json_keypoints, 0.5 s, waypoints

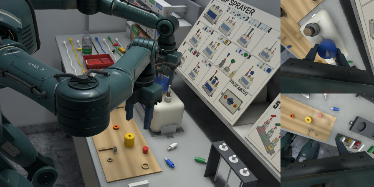R 394 -273 186, -1 -1 -100, 53 -85 0, 52. L 577 -26 157, 0 1 -100, 68 -73 -1, 56. Base. Camera 119 -933 689, 33 80 -50, 94 -35 7
{"right": {"points": [395.2, -272.3, 306.0, 375.3, -242.6, 186.0, 413.6, -303.5, 186.1]}, "left": {"points": [577.1, -27.0, 277.1, 603.0, -54.1, 156.9, 550.8, 1.6, 157.4]}, "base": [0.0, 0.0, 0.000]}

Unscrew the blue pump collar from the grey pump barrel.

{"right": {"points": [395.8, -272.6, 307.3, 376.5, -242.6, 187.2, 414.5, -303.7, 187.4]}, "left": {"points": [577.2, -26.7, 277.2, 610.5, -15.5, 157.4, 544.7, -36.1, 157.0]}, "base": [-0.7, 0.1, 0.000]}
